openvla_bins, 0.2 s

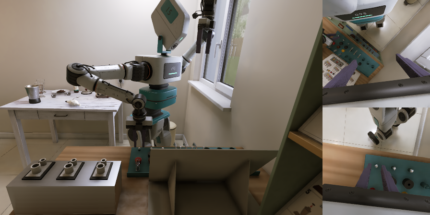R -119 200 896, -6 88 47, 100 2 9, 32. L 246 -330 969, -5 94 33, 58 -24 78, 128. Base. Camera 539, 5 -94 -33

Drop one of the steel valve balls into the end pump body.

127 136 133 128 128 128 63 128 128 128 128 128 128 255 128 128 128
